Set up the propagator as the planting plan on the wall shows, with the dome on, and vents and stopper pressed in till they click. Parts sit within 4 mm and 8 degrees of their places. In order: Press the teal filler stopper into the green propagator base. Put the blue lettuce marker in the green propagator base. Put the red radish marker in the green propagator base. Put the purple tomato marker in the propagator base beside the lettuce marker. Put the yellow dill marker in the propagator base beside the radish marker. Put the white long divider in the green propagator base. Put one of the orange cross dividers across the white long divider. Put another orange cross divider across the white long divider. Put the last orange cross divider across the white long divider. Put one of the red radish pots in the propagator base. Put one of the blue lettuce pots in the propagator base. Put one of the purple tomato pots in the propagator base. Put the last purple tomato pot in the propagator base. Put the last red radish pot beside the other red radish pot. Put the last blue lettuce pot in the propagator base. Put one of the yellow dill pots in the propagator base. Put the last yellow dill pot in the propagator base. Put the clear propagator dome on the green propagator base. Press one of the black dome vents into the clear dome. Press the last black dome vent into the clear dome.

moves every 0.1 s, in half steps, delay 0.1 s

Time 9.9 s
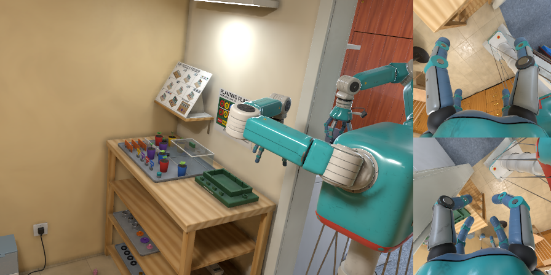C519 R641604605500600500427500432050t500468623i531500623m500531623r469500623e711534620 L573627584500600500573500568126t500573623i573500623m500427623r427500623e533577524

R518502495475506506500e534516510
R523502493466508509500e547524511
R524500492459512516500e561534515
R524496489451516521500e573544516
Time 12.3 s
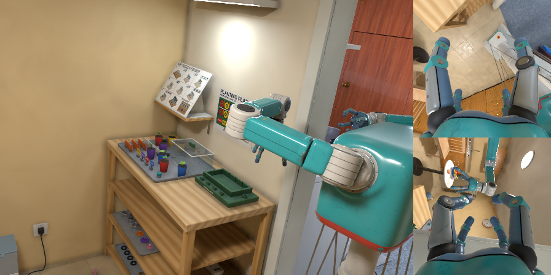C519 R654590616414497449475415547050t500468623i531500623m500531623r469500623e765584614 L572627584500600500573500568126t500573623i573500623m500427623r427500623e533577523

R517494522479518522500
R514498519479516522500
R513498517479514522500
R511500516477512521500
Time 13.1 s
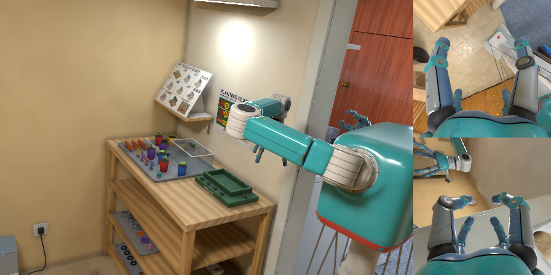C519 R659590625414455476514435575050t500468623i531500623m500531623r469500623e769609604 L573627584500600500573500568126t500573623i573500623m500427623r427500623e533577523

R497500505476504523500
R493500503476502523500
R490500501475500524500
R487498499475500524500
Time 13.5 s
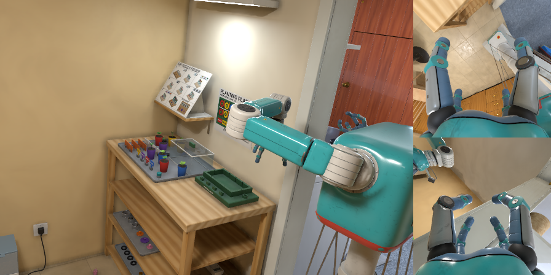C519 R658590627423437489526453585050t500468623i531500623m500531623r469500623e765624601 L573627584500600500573500568126t500573623i573500623m500427623r427500623e533577523

R485498498476498523500
R483496494476496523500
R481492493476494523500
R478490490475492524500
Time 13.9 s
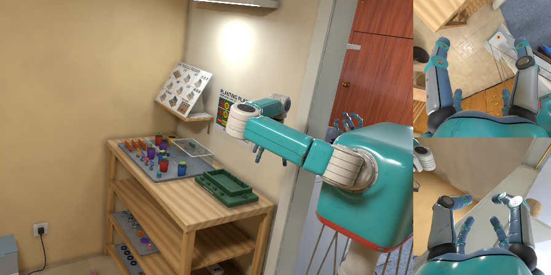C519 R654590626436423500530475592050t500468623i531500623m500531623r469500623e756639598 L573627584500600500573500568126t500573623i573500623m500427623r427500623e533577523

R475488487478490524500
R475484484478488524500
R473480483478486524500
R472476480479486525500
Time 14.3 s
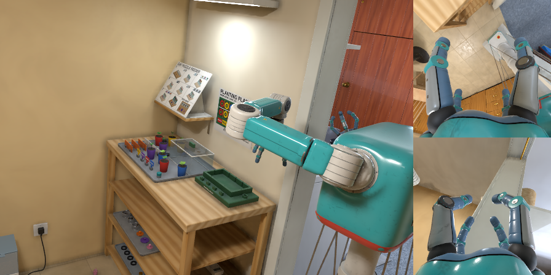C519 R649587624450414510525497597050t500468623i531500623m500531623r469500623e743652595 L573627584500600500573500568126t500573623i573500623m500427623r427500623e533577523

R472474477479484525500
R473470476480482523500
R476468475483482523500
R486478484490490515500
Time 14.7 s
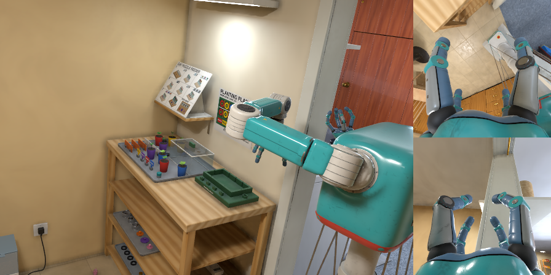C519 R643582620465408519511516598050t500468623i531500623m500531623r469500623e726662592 L573627584500600500573500568126t500573623i573500623m500427623r427500623e533577523

R497490493497496505500
R501498498
hold
R501498498
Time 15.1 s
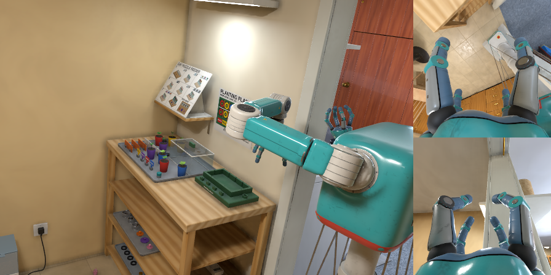C519 R642580618468407520507519598050t500468623i531500623m500531623r469500623e720665591 L573627584500600500573500568126t500573623i573500623m500427623r427500623e533577523

Re491508477
Re479514458
Re476516456
Re476514459
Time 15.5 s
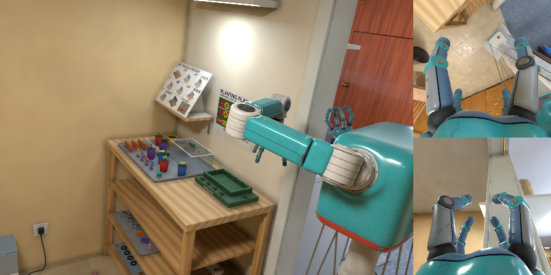C519 R642580618468407520507519598050t500468623i531500623m500531623r469500623e717666586 L573627584500600500573500568126t500573623i573500623m500427623r427500623e533577523

R502498501e475510461
Re483506475
hold
hold
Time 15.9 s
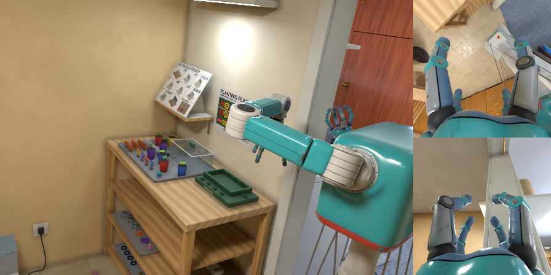C519 R642580618468407520507519598050t500468623i531500623m500531623r469500623e713668579 L572627584500600500573500568126t500573623i573500623m500427623r427500623e533577523

hold
B500500501
B501500506
B503500513
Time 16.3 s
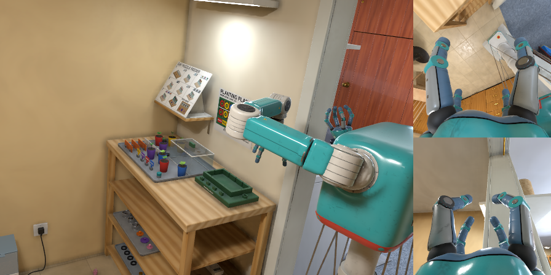C519 R641580618468407520507519598050t500468623i531500623m500531623r469500623e712669579 L572627583500600500573500568126t500573623i573500623m500427623r427500623e533577523

B504500521
B505501529
B506502535
R498498499 L498498499 B507503541
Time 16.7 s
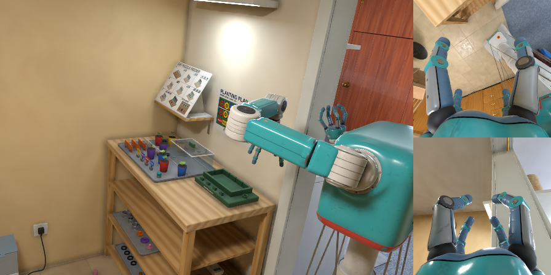C519 R634580619467407518500519598050t500468623i531500623m500531623r469500623e708669584 L567627579500600500568500573126t500573623i573500623m500427623r427500623e533577518

B509504548
B510505554
B511507556
L501498499 B512508557
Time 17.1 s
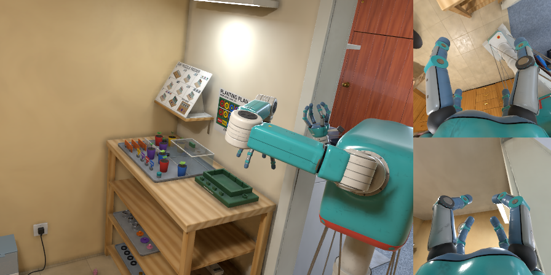C519 R615580618464407512484519597050t500468623i531500623m500531623r469500623e695669595 L556627568500600500555500583126t500573623i573500623m500427623r427500623e532577503

R499498499 B513510558
B514512561
L500498497 B515514564
L501498497 B517516562
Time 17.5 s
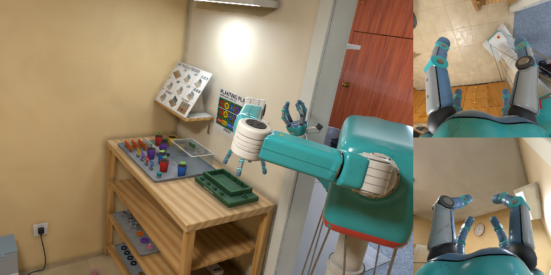C519 R590580612463407504462519591050t500468623i531500623m500531623r469500623e674669607 L544627550500600500535500594126t500573623i573500623m500427623r427500623e535577482

B518518561
B518520564
B518522564
B517524563
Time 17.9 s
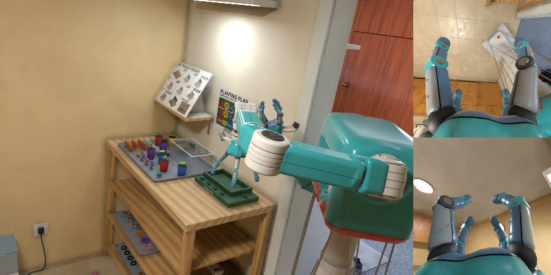C519 R564580601463407495442519579050t500468623i531500623m500531623r469500623e647669616 L534627529500600500511500599126t500573623i573500623m500427623r427500623e542577461

B516526562
B516529562
B515531558
L500498498 B514533555
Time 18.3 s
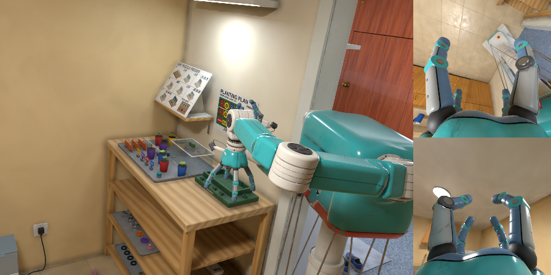C519 R541580583465407486424519562050t500468623i531500623m500531623r469500623e617669618 L529627506500600500487500599126t500573623i573500623m500427623r427500623e554577442

B513535551
B513537547
B511540543
B510541539
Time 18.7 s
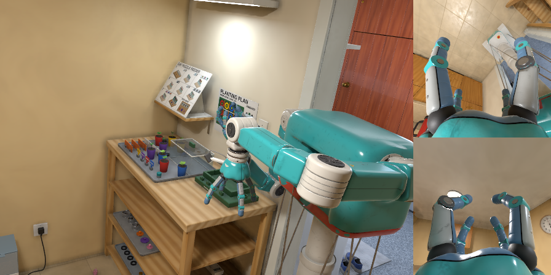C519 R524580563469407479413519545050t500468623i531500623m500531623r469500623e591669613 L529627486500600500467500594126t500573623i573500623m500427623r427500623e567577428

B508543532
B506545525
B505547518
B504548511
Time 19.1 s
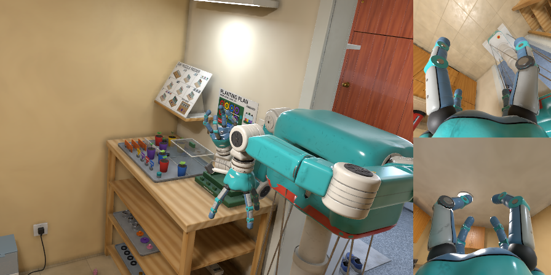C519 R514580547473407474407519531050t500468623i531500623m500531623r469500623e572669606 L531627471500600500453500588126t500573623i573500623m500427623r427500623e578577419

R502498501 L499498502 B501549504
B499550497
B498550496
B498550496
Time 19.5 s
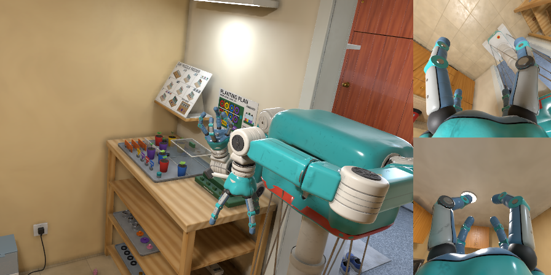C519 R511580542473407473406519528050t500468623i531500623m500531623r469500623e565669603 L530627467501600500449500586126t500573623i573500623m500427623r427500623e581577416

B501550496
B506550491
R497498497 B512550475
B517549462
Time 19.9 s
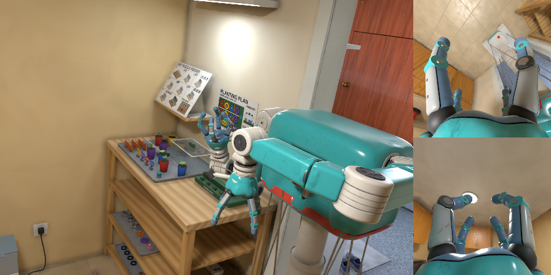C519 R510580539474407473405519526050t500468623i531500623m500531623r469500623e563669601 L530627465500600500448500585126t500573623i573500623m500427623r427500623e582577415

R499498504500502500500 L497498503 B523548450
B528547442
B533544436
B538542431
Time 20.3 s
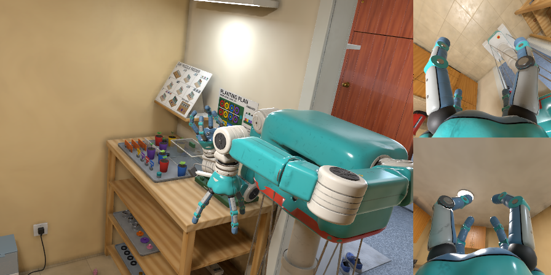C519 R502580541472407475407519533050t500468623i531500623m500531623r469500623e559669598 L517627465500600500453500588126t500573623i573500623m500427623r427500623e567577411

B542541425
L498498501 B546539419
R502498502 B549536417
B552533414
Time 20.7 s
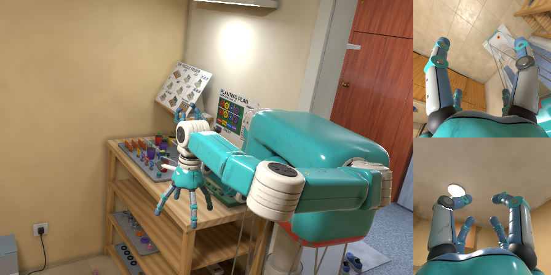C519 R488580545469407479413519545050t500468623i531500623m500531623r469500623e553669595 L493627468500600500466500594126t500573623i573500623m500427623r427500623e537577409

B555529409
B558526405
L500498502 B561522402
B564518400
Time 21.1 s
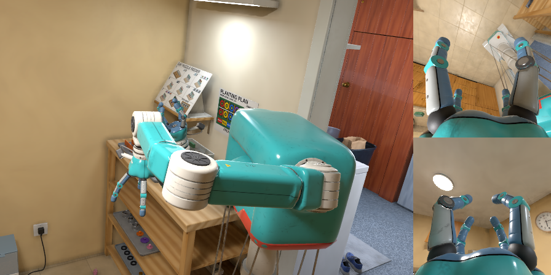C519 R471580555466407485422519560050t500468623i531500623m500531623r469500623e544669592 L462627478500600500483500599126t500573623i573500623m500427623r427500623e496577411

B566514398
R498498502 B568510395
B570506395
L500498502500502500500 B572501395
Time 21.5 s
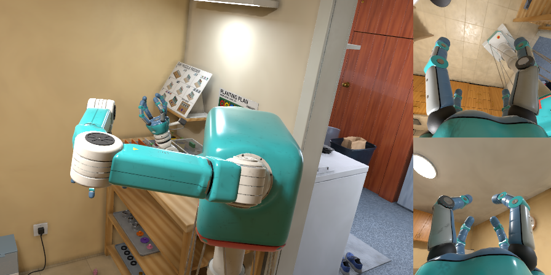C519 R456580567463407491435519574050t500468623i531500623m500531623r469500623e534669590 L432627494500600500502500600126t500573623i573500623m500427623r427500623e448577424

R499500504 B573497394
B574494397
B575490406
B575488417
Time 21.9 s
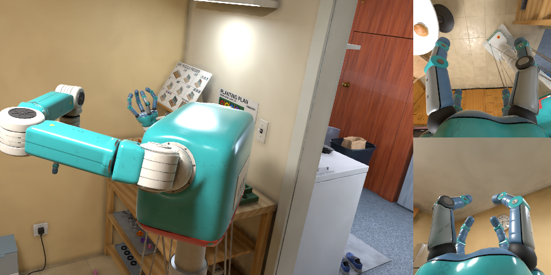C519 R443580591462407503460519590050t500468623i531500623m500531623r469500623e525669590 L398627528500600500532500595126t500573623i573500623m500427623r427500623e399577452

B575486429
B573485440
B571484451
R501496499 L503498497500498500500 B568483455
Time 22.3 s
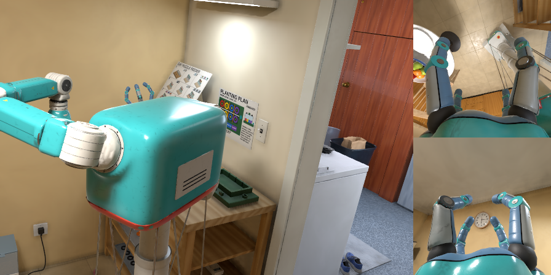C519 R436580616464407512485519597050t500468623i531500623m500531623r469500623e516669593 L377627566500600500556500583126t500573623i573500623m500427623r427500623e357577493

B565482457
B561480459
B558479462
B554478466
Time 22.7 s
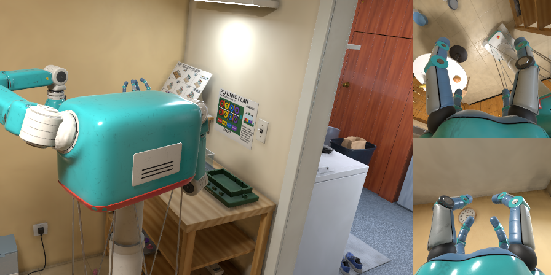C519 R431580637467407519503519598050t500468623i531500623m500531623r469500623e504669599 L363627599500600499570500571126t500573623i573500623m500427623r427500623e330577532

B550477470
B546476475
B541475480
L501496498 B535474484
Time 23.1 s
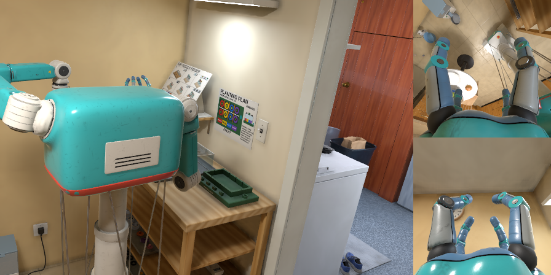C519 R430580654471407524518519597050t500468623i531500623m500531623r469500623e497669606 L357627627500600499580500560126t500573623i573500623m500427623r427500623e313577568

B530473488
B525472494
B520471499
L502496494 B515471504
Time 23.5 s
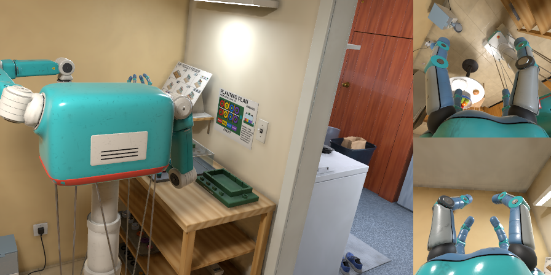C519 R430580665473407526527519594050t500468623i531500623m500531623r469500623e492669611 L355627645500600499585500552126t500573623i573500623m500427623r427500623e306577591

R502496494 B510470510
R502496494500498500500 B505469515
B504469518
B511470510
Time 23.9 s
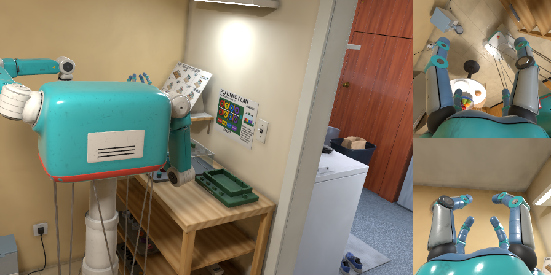C519 R429580668473407526527519594050t500468623i531500623m500531623r469500623e490669614 L354627649500600499586500551126t500573623i573500623m500427623r427500623e303577598

B525470509
B539471516
B549473520
B556474520
